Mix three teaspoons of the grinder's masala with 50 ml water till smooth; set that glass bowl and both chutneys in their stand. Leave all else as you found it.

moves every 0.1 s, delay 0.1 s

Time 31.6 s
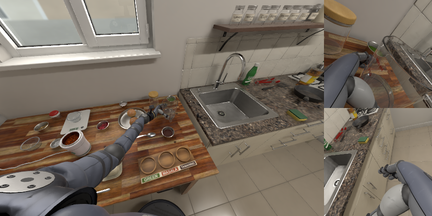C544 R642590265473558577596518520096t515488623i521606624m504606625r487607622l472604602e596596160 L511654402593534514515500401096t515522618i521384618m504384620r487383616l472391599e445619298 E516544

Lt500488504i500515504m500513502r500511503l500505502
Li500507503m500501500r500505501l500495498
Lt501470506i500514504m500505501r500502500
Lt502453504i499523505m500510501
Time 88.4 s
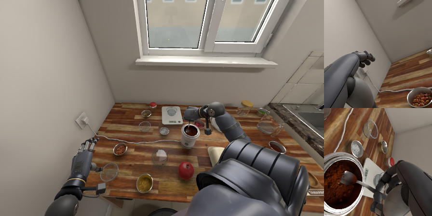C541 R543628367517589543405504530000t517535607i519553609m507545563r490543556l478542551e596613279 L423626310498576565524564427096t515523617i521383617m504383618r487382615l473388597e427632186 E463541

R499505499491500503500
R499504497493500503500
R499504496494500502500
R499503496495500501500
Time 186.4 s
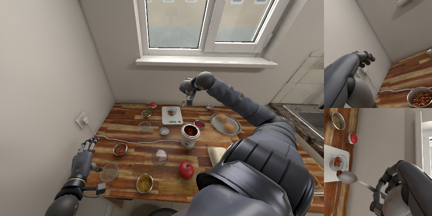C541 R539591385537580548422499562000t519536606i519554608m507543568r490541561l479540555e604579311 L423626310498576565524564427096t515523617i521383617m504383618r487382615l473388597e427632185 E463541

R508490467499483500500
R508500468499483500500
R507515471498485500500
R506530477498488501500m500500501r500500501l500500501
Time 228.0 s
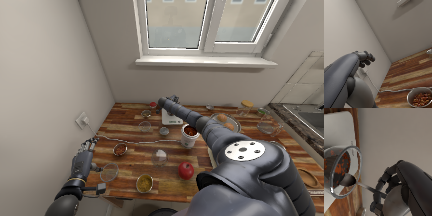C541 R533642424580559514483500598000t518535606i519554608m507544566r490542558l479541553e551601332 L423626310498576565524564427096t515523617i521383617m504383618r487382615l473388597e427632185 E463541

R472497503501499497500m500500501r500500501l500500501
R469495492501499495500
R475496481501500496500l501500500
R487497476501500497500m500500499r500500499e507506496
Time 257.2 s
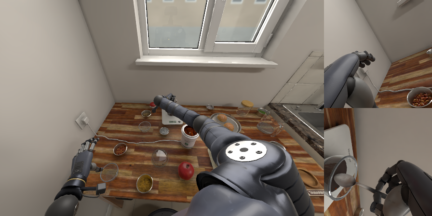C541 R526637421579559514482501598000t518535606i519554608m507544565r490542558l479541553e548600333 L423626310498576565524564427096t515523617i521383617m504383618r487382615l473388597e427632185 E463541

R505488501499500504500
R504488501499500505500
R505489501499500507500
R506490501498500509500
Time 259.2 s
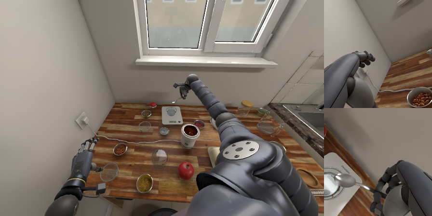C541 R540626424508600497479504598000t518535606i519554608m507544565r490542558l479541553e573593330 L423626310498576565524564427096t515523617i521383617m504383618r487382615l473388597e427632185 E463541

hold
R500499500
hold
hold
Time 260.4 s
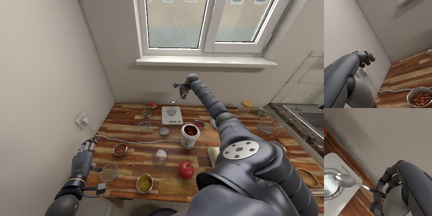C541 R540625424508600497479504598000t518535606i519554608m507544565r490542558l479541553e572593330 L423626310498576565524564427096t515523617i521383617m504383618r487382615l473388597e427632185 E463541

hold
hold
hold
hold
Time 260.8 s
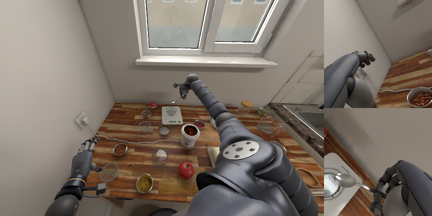C541 R540625424508600497479504598000t518535606i519554608m507544565r490542558l479541553e572593330 L423626310498576565524564427096t515523617i521383617m504383618r487382615l473388597e427632185 E463541

hold
hold
hold
hold
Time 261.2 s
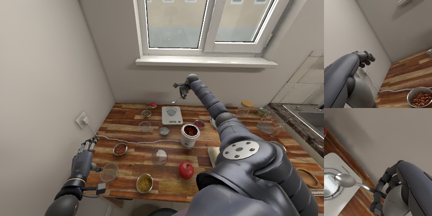C541 R540625424508600497479504598000t518535606i519554608m507544565r490542558l479541553e572593330 L423626310498576565524564427096t515523617i521383617m504383618r487382615l473388597e427632185 E463541

hold
hold
hold
hold
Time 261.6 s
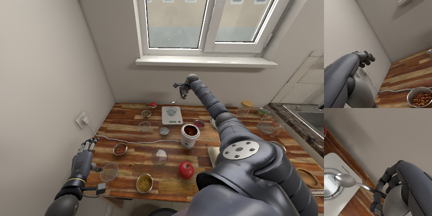C541 R540625424508600497479504598000t518535606i519554608m507544565r490542558l479541553e572593330 L423626310498576565524564427096t515523617i521383617m504383618r487382615l473388597e427632185 E463541

hold
hold
hold
hold
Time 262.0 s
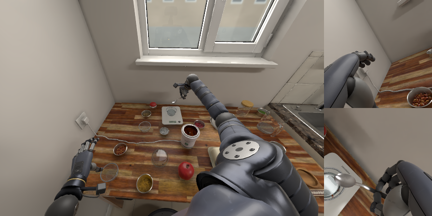C541 R540626424508600497479504598000t518535606i519554608m507544565r490542558l479541553e572593330 L423626310498576565524564427096t515523617i521383617m504383618r487382615l473388597e427632185 E463541

hold
hold
hold
hold
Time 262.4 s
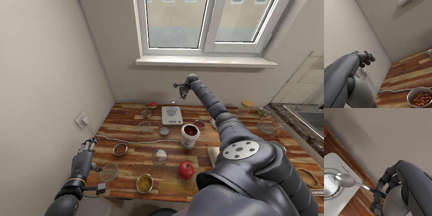C541 R540626424508600497479504598000t518535606i519554608m507544565r490542558l479541553e572593330 L423626310498576565524564427096t515523617i521383617m504383618r487382615l473388597e427632185 E463541

hold
hold
hold
hold
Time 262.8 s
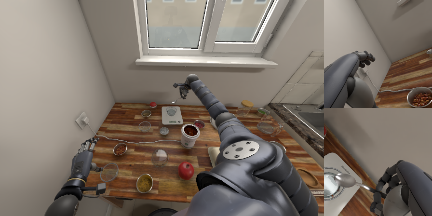C541 R540626424508600497479504598000t518535606i519554608m507544565r490542558l479541553e572593330 L423626310498576565524564427096t515523617i521383617m504383618r487382615l473388597e427632185 E463541

hold
hold
hold
hold
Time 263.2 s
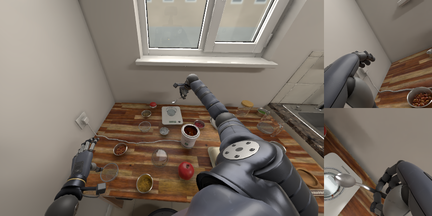C541 R540625424508600497479504598000t518535606i519554608m507544565r490542558l479541553e572593330 L423626310498576565524564427096t515523617i521383617m504383618r487382615l473388597e427632185 E463541

hold
hold
hold
hold
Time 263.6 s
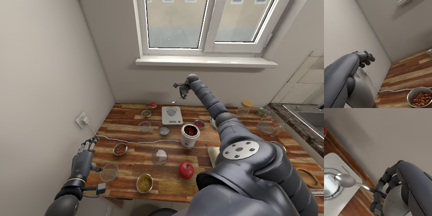C541 R540625424508600497479504598000t518535606i519554608m507544565r490542558l479541553e572593330 L423626310498576565524564427096t515523617i521383617m504383618r487382615l473388597e427632185 E463541

hold
hold
hold
hold
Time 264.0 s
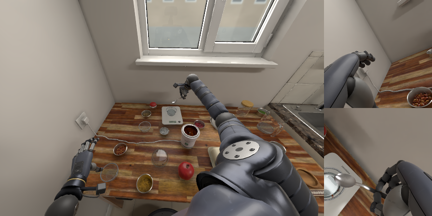C541 R540625424508600497479504598000t518535606i519554608m507544565r490542558l479541553e572593330 L423626310498576565524564427096t515523617i521383617m504383618r487382615l473388597e427632185 E463541

hold
hold
hold
hold
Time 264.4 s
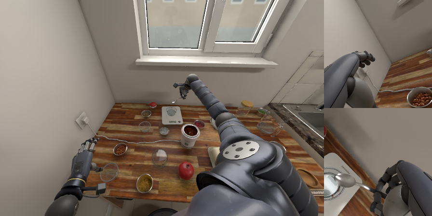C541 R540626424508600497479504598000t518535606i519554608m507544565r490542558l479541553e572593330 L423626310498576565524564427096t515523617i521383617m504383618r487382615l473388597e427632185 E463541

hold
hold
hold
hold
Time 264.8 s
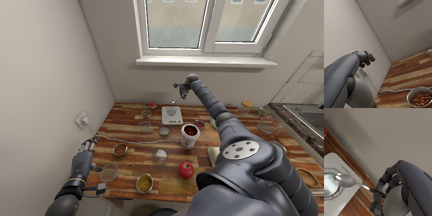C541 R540625424508600497479504598000t518535606i519554608m507544565r490542558l479541553e572593330 L423626310498576565524564427096t515523617i521383617m504383618r487382615l473388597e427632185 E463541

hold
hold
hold
hold
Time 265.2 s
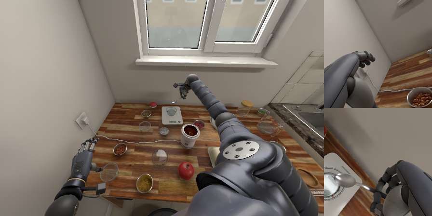C541 R540626424508600497479504598000t518535606i519554608m507544565r490542558l479541553e572593330 L423626310498576565524564427096t515523617i521383617m504383618r487382615l473388597e427632185 E463541

hold
hold
hold
hold
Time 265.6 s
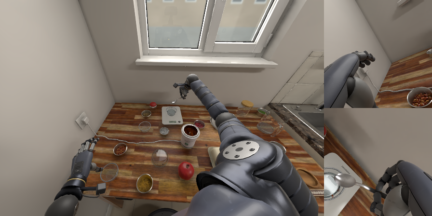C541 R540625424508600497479504598000t518535606i519554608m507544565r490542558l479541553e572593330 L423626310498576565524564427096t515523617i521383617m504383618r487382615l473388597e427632185 E463541

hold
hold
hold
hold
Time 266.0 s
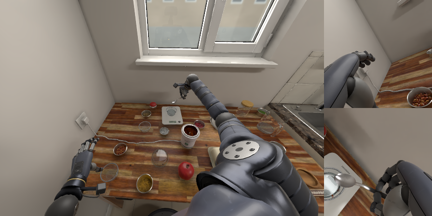C541 R540626424508600497479504598000t518535606i519554608m507544565r490542558l479541553e572593330 L423626310498576565524564427096t515523617i521383617m504383618r487382615l473388597e427632185 E463541

hold
hold
hold
hold
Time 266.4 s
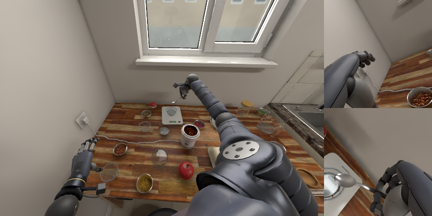C541 R540626424508600497479504598000t518535606i519554608m507544565r490542558l479541553e572593330 L423626310498576565524564427096t515523617i521383617m504383618r487382615l473388597e427632185 E463541

hold
hold
hold
hold
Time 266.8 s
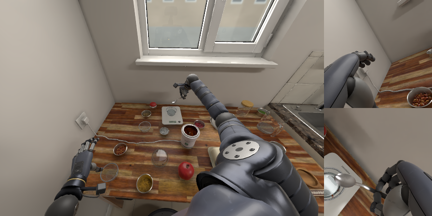C541 R540626424508600497479504598000t518535606i519554608m507544565r490542558l479541553e572593330 L423626310498576565524564427096t515523617i521383617m504383618r487382615l473388597e427632185 E463541

Rt502505498i501496498
hold
hold
hold
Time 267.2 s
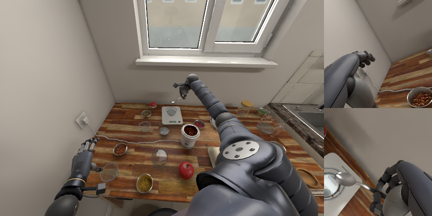C541 R540625424508600497479504598000t518535607i519554608m507544565r490542558l479541553e572593330 L423626310498576565524564427096t515523617i521383617m504383618r487382615l473388597e427632185 E463541

R498501499501500497500
R496501499502500493500
R493503498503500489500
R491503497504501487500
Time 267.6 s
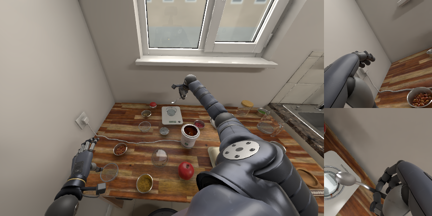C541 R539626424515599499480504598000t518535607i519554608m507544565r490542558l479541553e572593330 L423626310498576565524564427096t515523617i521383617m504383618r487382615l473388597e427632185 E463541

R490504497504500485500
R491504498505500485500
R491504498505500485500
R491504498504500485500
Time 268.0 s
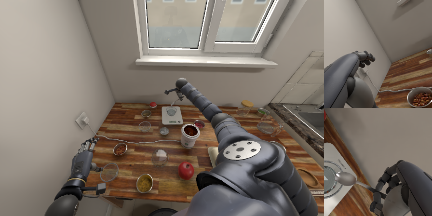C541 R536628423536593506481502598000t518535607i519554608m507544565r490542558l479541553e568594331 L423626310498576565524564427096t515523617i521383617m504383618r487382615l473388597e427632185 E463541

R491504497504500485500
R490505497505500484500
R489505497506500483500
R489507498505500483500
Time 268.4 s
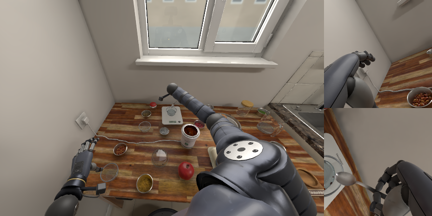C541 R532629422557582512481499598000t518535607i519554608m507544565r490542558l479541553e563596332 L423626310498576565524564427096t515523617i521383617m504383618r487382615l473388597e427632185 E463541

R491509498504500484500
R493509499504500486500
R495511500503500489500
R496512501503500492500
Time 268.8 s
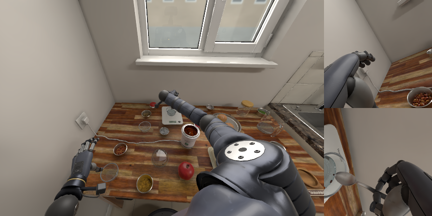C541 R530632422573566516480497598000t518535607i519554608m507544565r490542558l479541553e556598333 L423626310498576565524564427096t515523617i521383617m504383618r487382615l473388597e427632185 E463541

R496516501503500492500
R497520502502500492500
R502518506
R507513508
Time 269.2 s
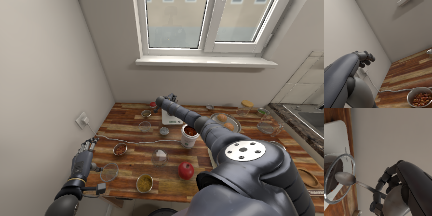C541 R528638423580557518480496598000t518535607i519554608m507544565r490542558l479541553e549601332 L423626310498576565524564427096t515523617i521383617m504383618r487382615l473388597e427632185 E463541

R512508501500500500500
R514504492
R509501485e520502496
R500500481
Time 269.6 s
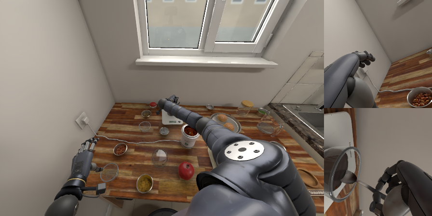C541 R533642423581556518480496598000t519535607i519554608m507544565r490542558l479541553e552602331 L423626310498576565524564427096t515523617i521383617m504383618r487382615l473388597e427632185 E463541

R491500483
R489500488
R498501499t499505497
R508501509
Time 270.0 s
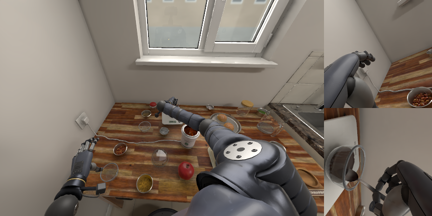C541 R531642417581556519480496598000t520535607i519554609m507544565r490542558l479541553e555603330 L423626310498576565524564427096t515523617i521383617m504383618r487382615l473388597e427632186 E463541

R510500516
R505499519
R496499518
R491500513
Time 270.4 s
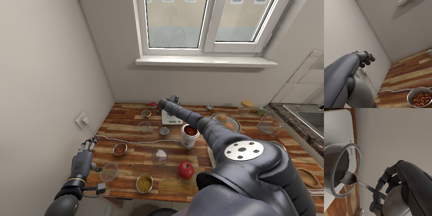C541 R533642423581556518481497598000t518535607i519554609m507544565r490542558l479541553e553601331 L423626310498576565524564427096t515523617i521383617m504383618r487382615l473388597e427632185 E463541

R498500501
R506500489
R507500482
R500500481
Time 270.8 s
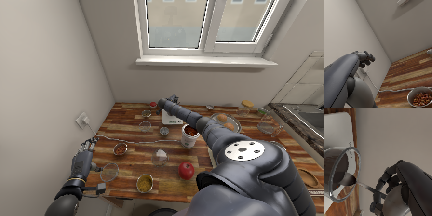C541 R533642423581556518480497598000t518535607i519554609m507544565r490542558l479541553e552601332 L423626310498576565524564427096t515523617i521383617m504383618r487382615l473388597e428632185 E463541

R492500484
R489500488
R497501498
R508502509
